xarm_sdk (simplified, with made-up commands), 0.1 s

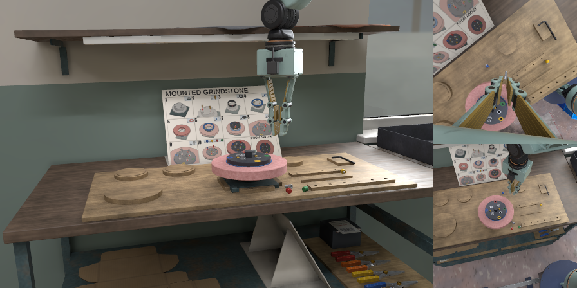R 655 388 159, 0 0 -100, -71 -71 0, 12. Base. Camera -508 852 381, 95 -21 -21, -23 -97 -3
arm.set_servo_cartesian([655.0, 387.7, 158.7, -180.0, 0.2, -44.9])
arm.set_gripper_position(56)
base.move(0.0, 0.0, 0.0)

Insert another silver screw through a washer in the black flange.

arm.set_servo_cartesian([655.0, 387.7, 158.5, -180.0, 0.2, -44.9])
arm.set_gripper_position(0)
base.move(0.0, 1.4, 0.0)
